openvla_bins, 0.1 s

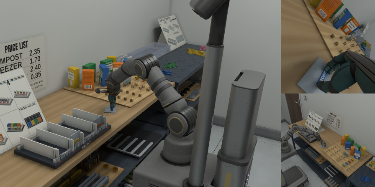R -151 70 1827, -5 93 37, 4 -37 93, 27, tips 12 20 104, 18 58 105, 4 60 105. Base. Camera 757, 6 -93 -36

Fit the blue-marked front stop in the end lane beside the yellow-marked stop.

128 126 127 128 128 128 38 128 128 128 128 128 128 128 128 128 128 128 128
